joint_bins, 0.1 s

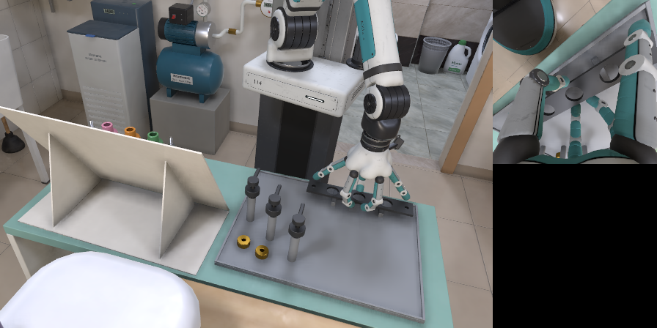R joints -47 27 115 0 39 33, 386 351 34, 0 0 -100, 97 23 0, 40, tips 0 -28 145, 105 -34 136, 15 24 145, -15 24 145, -106 -34 135. Torso joints 693. Base. Camera 1134 447 634, -71 -38 -60, -50 86 5

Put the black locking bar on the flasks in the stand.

128 124 128 128 132 128 41 128 128 128 128 128 128 128 128 128 128 128 128 130 129 129 128 128 128 128
